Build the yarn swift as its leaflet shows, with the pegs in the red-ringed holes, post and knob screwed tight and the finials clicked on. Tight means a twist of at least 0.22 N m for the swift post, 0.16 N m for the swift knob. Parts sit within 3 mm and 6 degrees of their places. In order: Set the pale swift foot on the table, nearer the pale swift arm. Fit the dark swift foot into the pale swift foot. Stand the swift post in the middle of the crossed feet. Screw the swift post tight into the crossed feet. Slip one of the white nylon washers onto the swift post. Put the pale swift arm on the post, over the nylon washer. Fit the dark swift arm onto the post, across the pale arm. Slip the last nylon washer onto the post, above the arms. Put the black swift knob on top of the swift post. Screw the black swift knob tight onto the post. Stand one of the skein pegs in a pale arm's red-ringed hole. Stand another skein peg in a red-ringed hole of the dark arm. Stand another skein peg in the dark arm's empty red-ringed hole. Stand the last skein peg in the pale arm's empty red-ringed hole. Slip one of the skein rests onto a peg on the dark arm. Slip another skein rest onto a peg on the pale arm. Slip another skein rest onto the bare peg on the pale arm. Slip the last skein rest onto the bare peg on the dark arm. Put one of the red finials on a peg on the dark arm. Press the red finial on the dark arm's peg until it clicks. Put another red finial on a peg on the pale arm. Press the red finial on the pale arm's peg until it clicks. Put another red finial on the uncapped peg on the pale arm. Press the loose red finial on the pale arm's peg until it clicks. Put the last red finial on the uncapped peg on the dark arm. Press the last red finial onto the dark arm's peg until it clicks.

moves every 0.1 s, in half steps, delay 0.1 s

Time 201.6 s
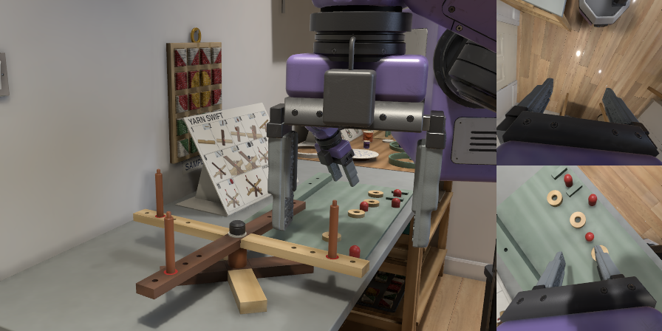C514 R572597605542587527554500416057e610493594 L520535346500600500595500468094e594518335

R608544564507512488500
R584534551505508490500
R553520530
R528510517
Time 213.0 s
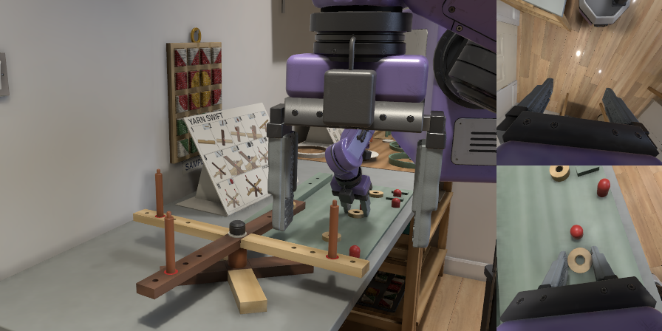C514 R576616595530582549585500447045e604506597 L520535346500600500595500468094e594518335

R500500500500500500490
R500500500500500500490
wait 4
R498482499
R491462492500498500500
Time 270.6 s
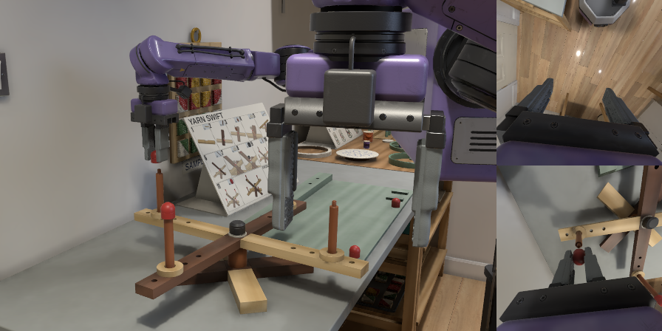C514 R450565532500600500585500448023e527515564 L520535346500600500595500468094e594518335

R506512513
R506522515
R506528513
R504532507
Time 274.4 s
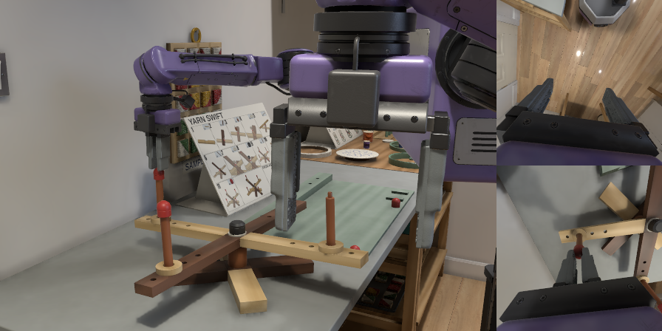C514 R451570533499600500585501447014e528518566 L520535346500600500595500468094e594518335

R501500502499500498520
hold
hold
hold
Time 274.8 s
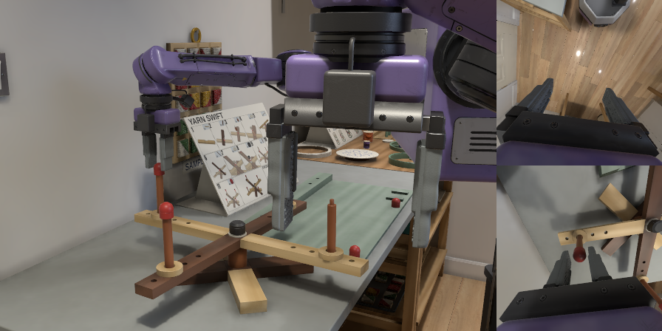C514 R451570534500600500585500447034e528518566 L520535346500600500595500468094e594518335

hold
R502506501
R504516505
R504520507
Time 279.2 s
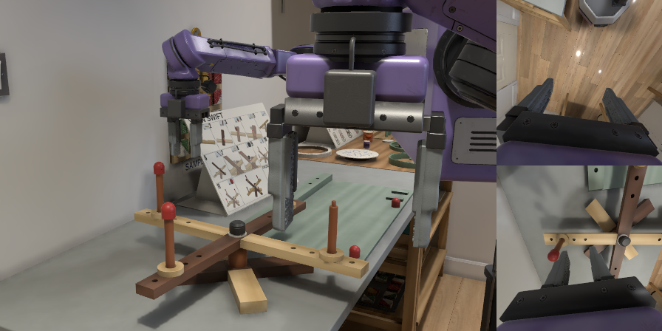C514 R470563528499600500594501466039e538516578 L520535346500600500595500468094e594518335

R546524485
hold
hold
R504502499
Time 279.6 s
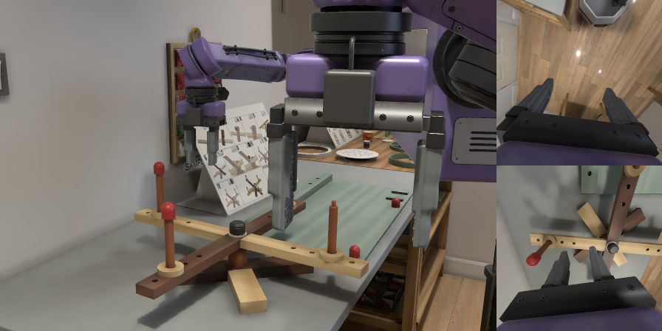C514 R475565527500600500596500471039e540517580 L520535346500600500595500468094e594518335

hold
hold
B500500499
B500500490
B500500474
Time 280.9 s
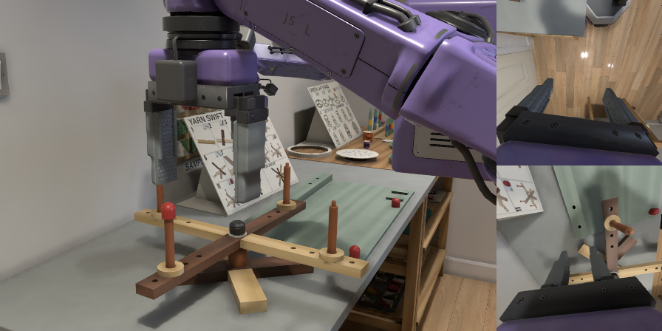C514 R500566561500600500583500444039e576518592 L488535375500600500581500441094e557518341

L501502498 B492500492
R497498497 L503502495 B481500491
B473500486
R507494496 L511496495 B477500487
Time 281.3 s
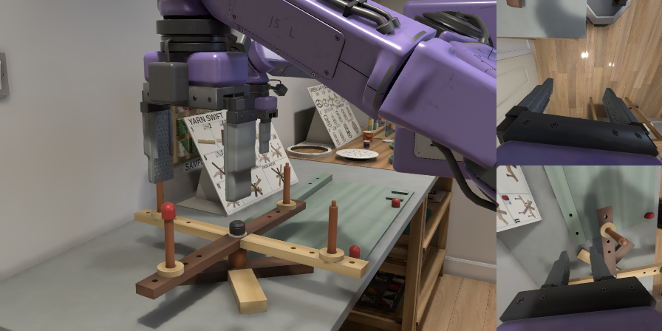C514 R509566562500600500581499441039e588517590 L490535377500600500579500438094e557518341

hold
hold
hold
hold
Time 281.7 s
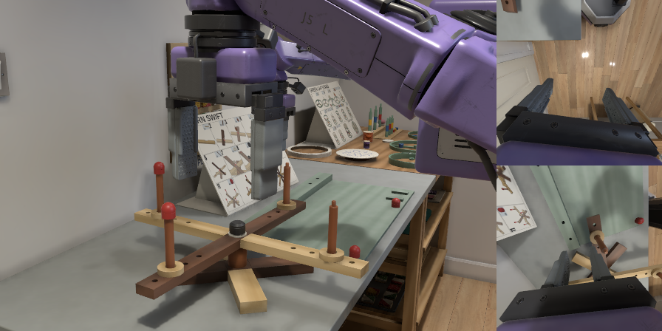C514 R514565561500600500580500440039e593517589 L493535376499600500578500437094e558518340

hold
hold
hold
hold
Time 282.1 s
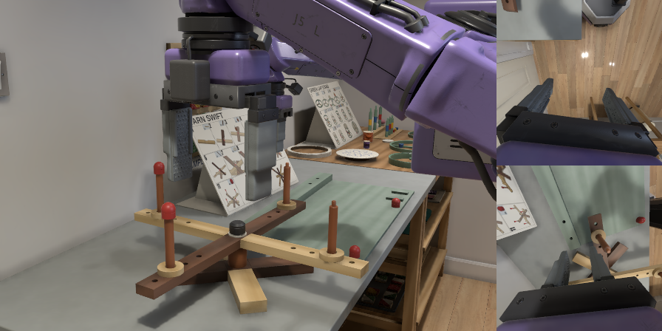C514 R514565561500600500580500440039e592517589 L493534376499600500578500437094e558518340

hold
hold
hold
hold
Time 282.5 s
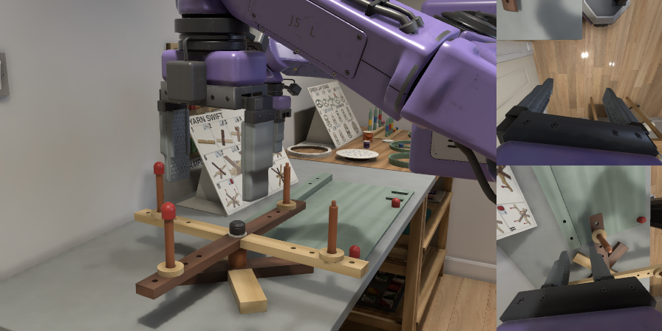C514 R513566561500600500580500440039e592517589 L492535376500600500578500437094e558518340

hold
hold
R512494490500496500500
R531488476500488500500
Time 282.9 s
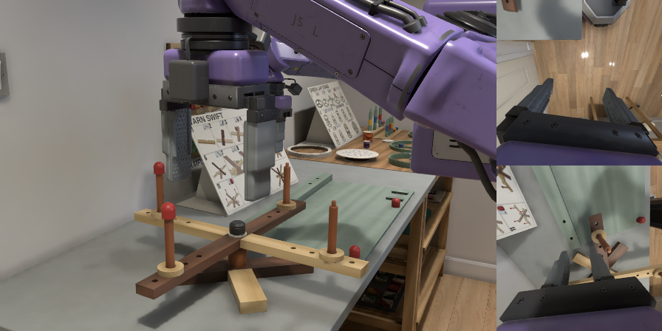C514 R513566561500600500580500440039e592517589 L492535376500600500578500437094e558518340

R561484453500478500500
R589490432500468500500e546498516
R606506419500460500500e554508515
R614528413499458498500
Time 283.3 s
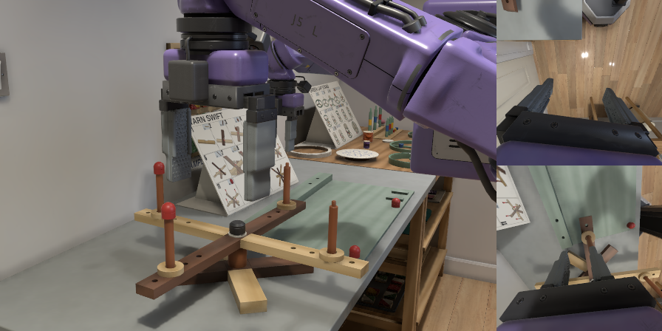C514 R521564554499600500586500449039e596516590 L492535376500600500578500437094e558518340

R609556418499458498500
R602582422499462498500
R594602429499464498500e541548498
R589612432499468498500e538556493
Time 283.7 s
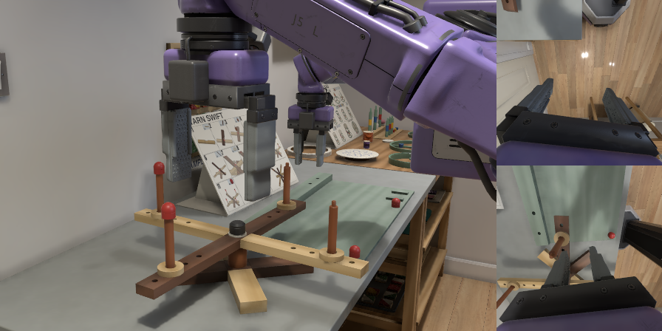C514 R539574541500600500595500470039e605521592 L492535376500600500578500437094e558518340

R585616434499468498500e533558490
R585616434500470500500e532558487
R582618437500470500500e529558485
R578614440498472501500e528556481
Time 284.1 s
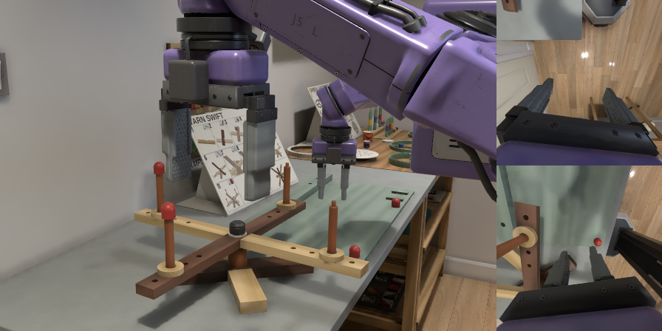C514 R551591531500600500599500485039e610529590 L492535376500600500578500437094e558518340

R565598450498476501500e522548483
R550578463498482501500e516536485
R531548476500488500500e510524491
R516526489
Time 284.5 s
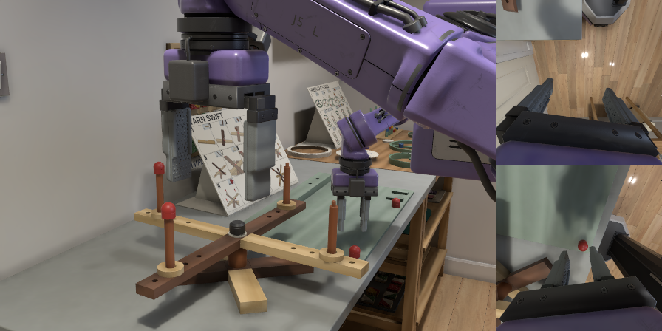C514 R559604525500600500600500496039e613536588 L492535376500600500578500437094e558518340

hold
hold
hold
hold
R500512500
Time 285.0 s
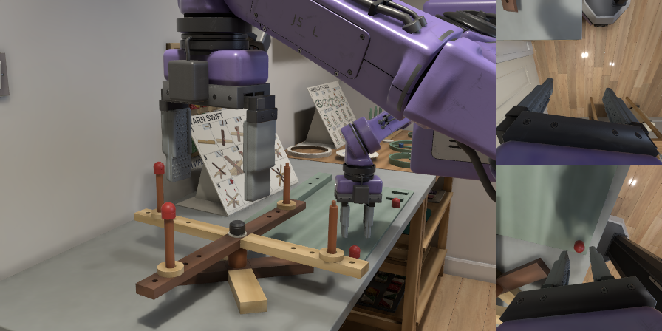C514 R560606524500600500600500498039e613537587 L492535376500600500578500437094e558518340

R500526500
R500546500
R500558500
R500556500499500502500
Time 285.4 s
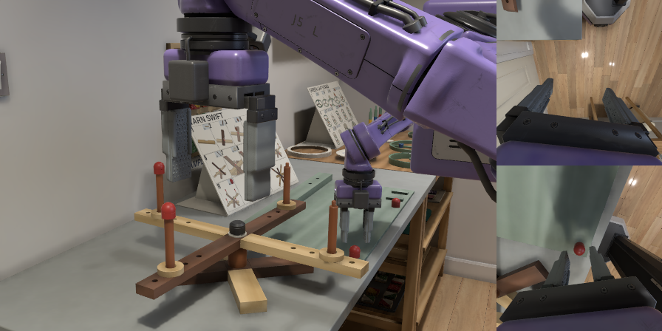C514 R560611524501600500600499497039e613538587 L492535376500600500578500437094e558518340

R500548500
hold
R502516499
R500506500500500500500
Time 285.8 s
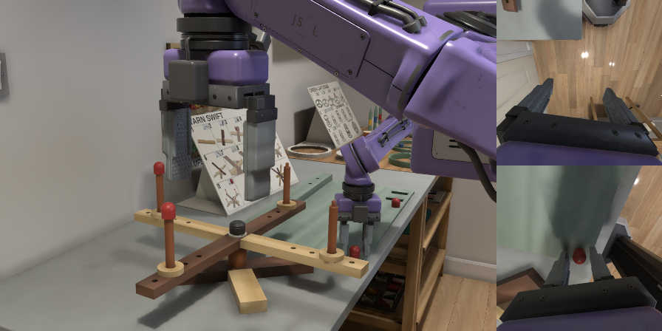C514 R560617524500600500600500498039e613540586 L492535376500600500578500437094e558518340

R500502500500500500461
hold
hold
hold
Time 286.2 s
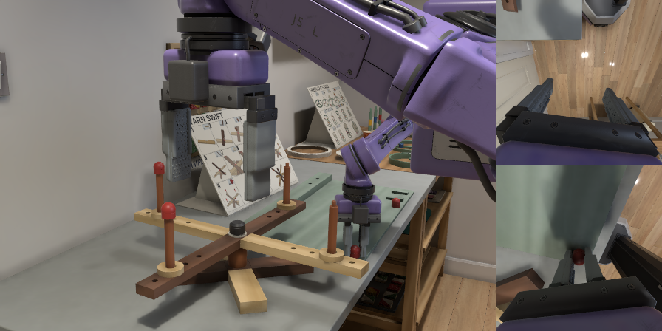C514 R560617524500600500600500498023e613540586 L492535376500600500578500437094e558518340

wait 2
R499482498e504500501
R498462492e499496502
R489434470500494500500e477498498
R478412446500490500500e443500492
R467396424500484500500e411502482
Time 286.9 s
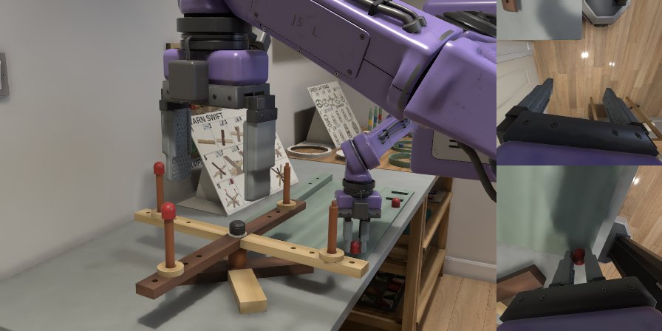C514 R560613523500600499600500498023e613540586 L492535376500600500578500437094e558518340

R464390411500482500500e390500472
R462388405500480500500e375492464
R461388403502480499500e365480458
R463386402500480500500e360466447
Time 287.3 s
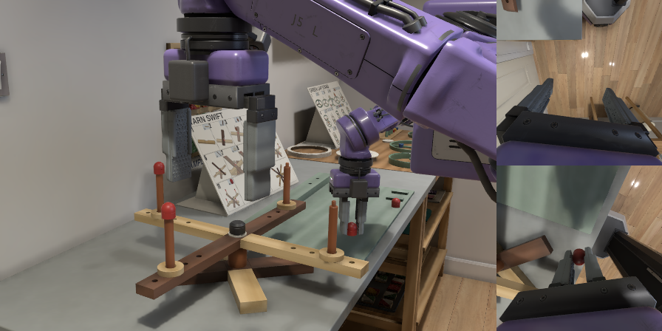C514 R555597511499600499600501506023e599540583 L492535376500600500578500437094e558518340

R463386402499480498500e362454440
R463388402499480498500e366442433
R461390401499480498500e371430423
R459398395500478500500e381432412
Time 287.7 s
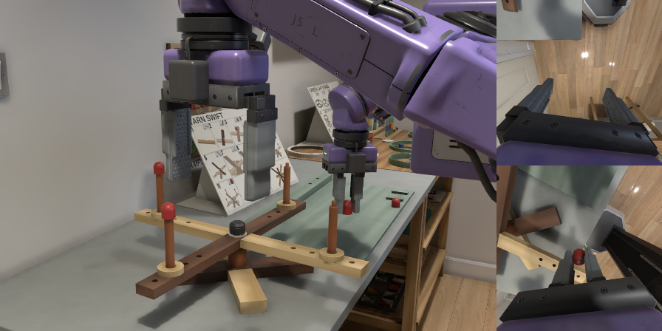C514 R548578495500600500598500517023e573532573 L492535376500600500578500437094e558518340

R458412391500478500500e393436406
R463438402500480500500e417458410
R470464419500484500500
R480484447
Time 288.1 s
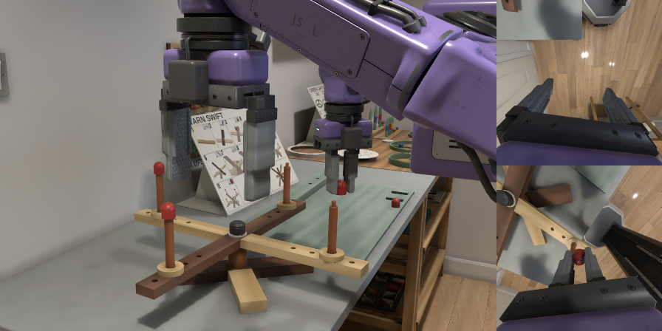C514 R542566480500600500596500528023e559523559 L492535376500600500578500437094e558518340

R490494472498494501500
hold
hold
hold
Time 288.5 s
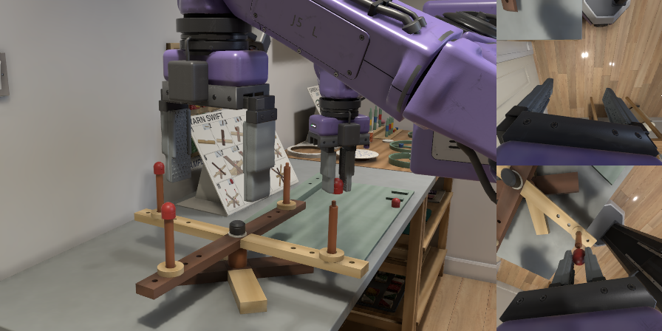C514 R540565475500600500595500531023e557523556 L492535376500600500578500437094e558518340

hold
R497506505
R497514511
R497524511
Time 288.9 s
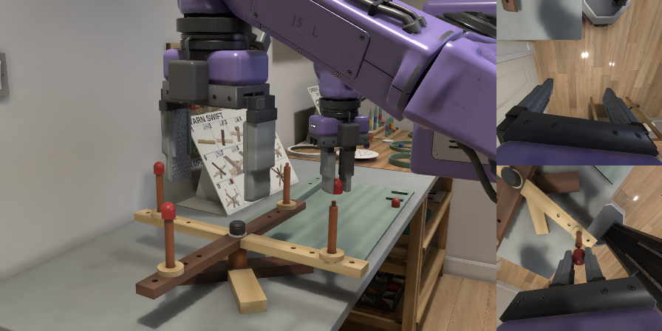C514 R539565475500600500595500531023e557524556 L492535376500600500578500437094e558518340

R498530509
R499532504e511528501
R501532502e510528499
R498524501e508524500
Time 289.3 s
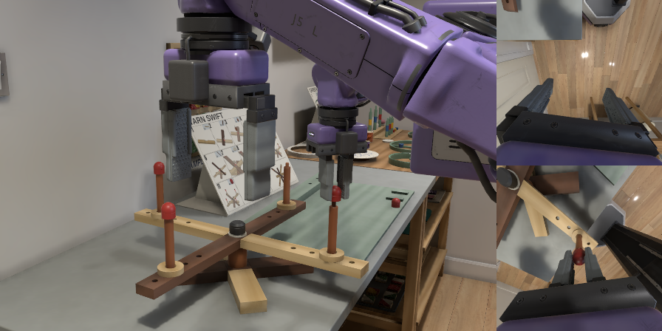C514 R539570476500600500595500531023e559527557 L492535376500600500578500437094e558518340

hold
hold
hold
hold
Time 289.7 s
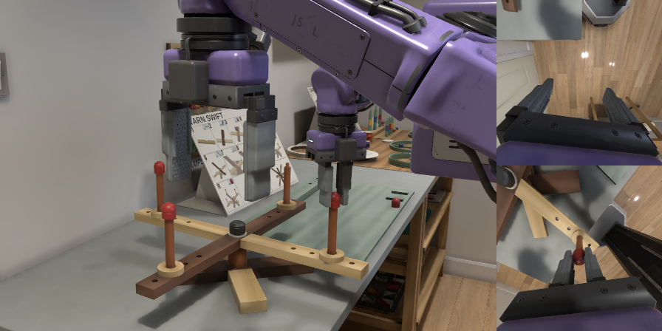C514 R539572476500600500595500531023e559529557 L492535376500600500578500437094e558518340

R502500501500500500511
hold
hold
R500500500
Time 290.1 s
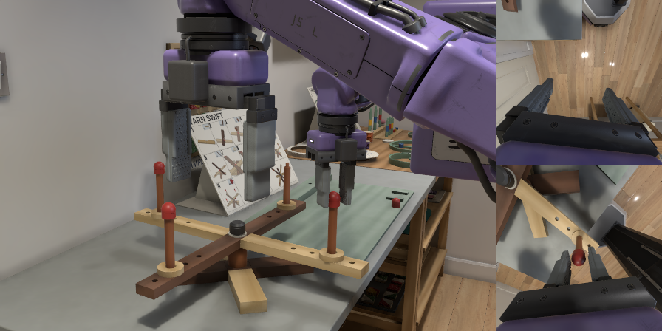C514 R539572476500600500595500531034e559529557 L492535376500600500578500437094e558518340

R500496500
R500482500
R500468500
R500462500
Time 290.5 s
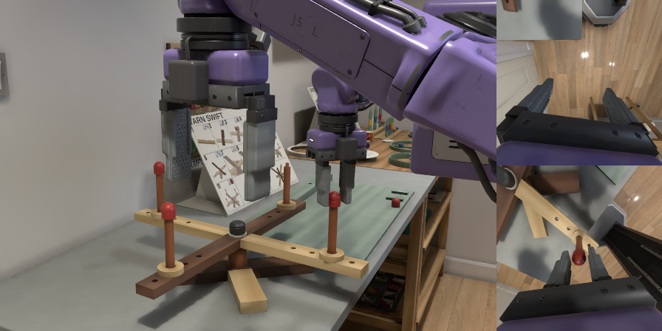C514 R539571476500600500595500531034e559529557 L492535376500600500578500437094e558518340

R500466500
R500478500
hold
hold
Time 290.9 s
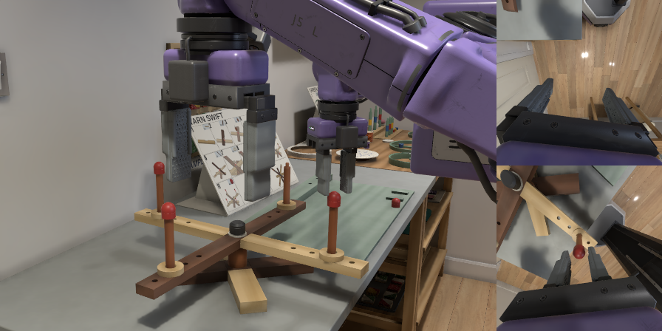C514 R539566476500600500595500531034e557524557 L492535376500600500578500437094e558518340

R500498500500500500480
hold
hold
hold
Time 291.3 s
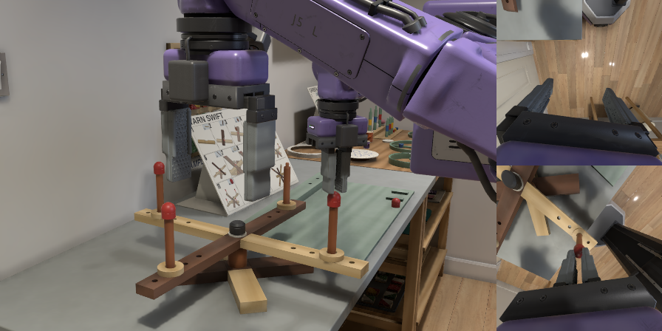C514 R539566476500600500595500531014e557523557 L492535376500600500578500437094e558518340

hold
R501508502e504512499
R501518502e508524498
R501528502
R500534500
R500536500
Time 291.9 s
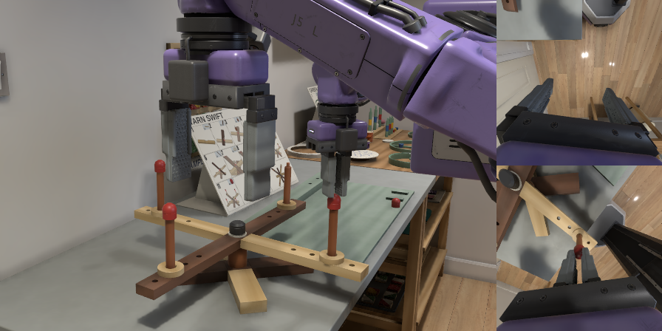C514 R539569476500600500595500531014e558527557 L492535376500600500578500437094e558518340

R500534500
hold
R499522502
R497508503
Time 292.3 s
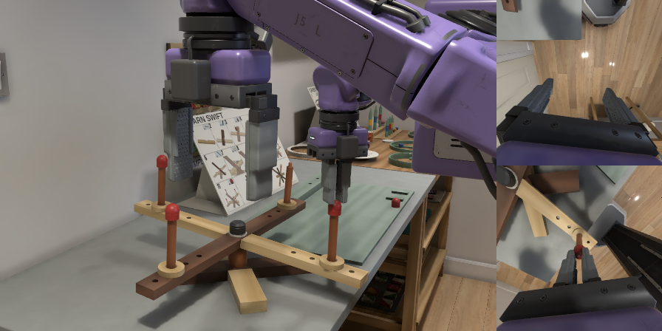C514 R539570476500600499595500532015e559528557 L493535376499600500578500437094e558518340

R497498505
R497494503
R497498503500500500519
hold
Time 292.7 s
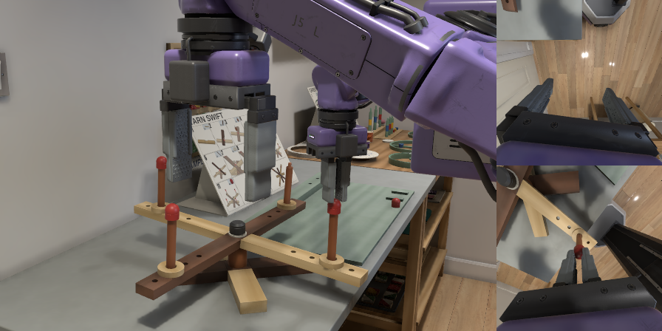C514 R539570476500600500595500531029e559527557 L492535376500600500578500437094e558518340

hold
hold
hold
R499508504e504510501
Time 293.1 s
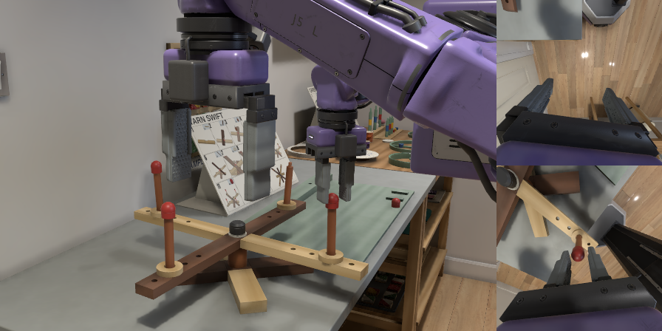C514 R539570476500600499595500532034e559527557 L492535376500600500578500437094e558518340

R498516507e509520502
R498520509
R498518507
hold
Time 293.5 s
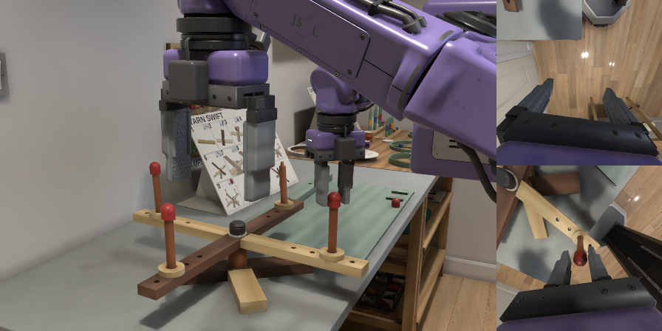C514 R539572477500600499595500531034e560530558 L492535376500600500578500437094e558518340

hold
hold
R500500500500500500466
hold
